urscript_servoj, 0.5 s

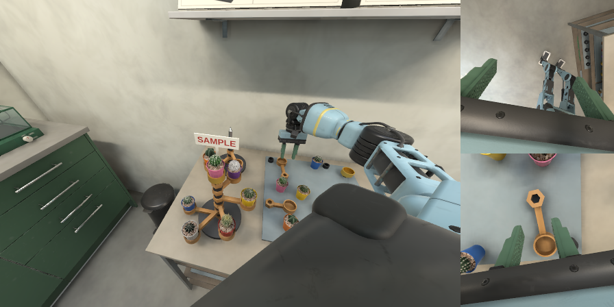R joints 88 63 -71 57 -90 97 -149, 471 -569 114, -20 16 -97, 62 79 1, 41. L joints 25 125 14 115 130 -91 43, 334 396 420, 0 0 -100, 26 -97 0, 110. Torso joints 463. Base. Head -32 40. Camera 149 -45 591, 65 -41 -64, -53 -85 0
servoj([1.5383, 1.0950, -1.2407, 0.9904, -1.5725, 1.6989, -2.6029]) # right
rq_move(161) # right
servoj([0.4379, 2.1841, 0.2411, 2.0053, 2.2698, -1.5921, 0.7502]) # left
rq_move(0) # left
set_torso([0.463])
set_base([0.000, 0.000, 0.0000])
set_head([-0.5594, 0.6976])

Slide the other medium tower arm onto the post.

servoj([1.4666, 1.0822, -1.2461, 0.9840, -1.5636, 1.6215, -2.6012]) # right
set_base([0.000, 0.000, -0.0003])
